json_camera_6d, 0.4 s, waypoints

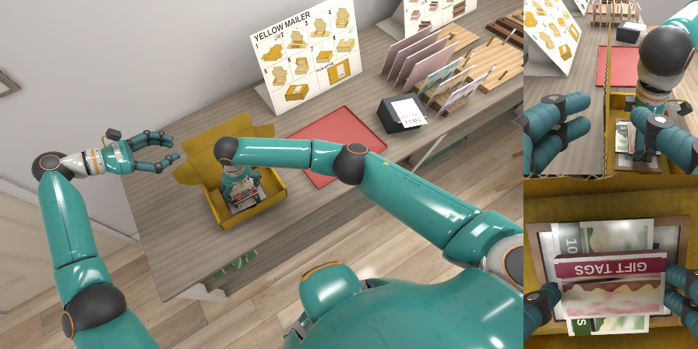R -62 52 849, 9 47 88, -89 44 -14, 81, tips 0 -49 146, 12 50 147, -12 50 147. L -231 -63 651, 84 -22 50, 47 76 -45, 32, tips 0 25 145, 12 -24 146, -12 -24 146. Base. Camera 1609, -11 -47 -88
{"right": {"position": [-0.062, 0.052, 0.849], "rotation": [0.453, 0.763, -0.461, -0.887, 0.439, -0.144], "gripper": 0.081, "thumb": [0.000, -0.049, 0.146], "index": [0.012, 0.050, 0.147], "middle": [-0.012, 0.050, 0.147]}, "left": {"position": [-0.231, -0.063, 0.651], "rotation": [0.276, -0.611, -0.742, 0.467, 0.760, -0.452], "gripper": 0.032, "thumb": [0.000, 0.025, 0.145], "index": [0.012, -0.024, 0.146], "middle": [-0.012, -0.024, 0.146]}, "base": [0.000, 0.000, 0.000]}

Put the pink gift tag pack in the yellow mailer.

{"right": {"position": [-0.061, 0.052, 0.847], "rotation": [0.452, 0.763, -0.461, -0.887, 0.438, -0.145], "gripper": 0.094, "thumb": [0.000, -0.057, 0.145], "index": [0.012, 0.056, 0.147], "middle": [-0.012, 0.056, 0.147]}, "left": {"position": [-0.183, -0.080, 0.683], "rotation": [0.277, -0.612, -0.740, 0.463, 0.760, -0.456], "gripper": 0.022, "thumb": [0.000, 0.019, 0.146], "index": [0.012, -0.019, 0.147], "middle": [-0.012, -0.018, 0.147]}, "base": [0.000, 0.000, 0.000]}
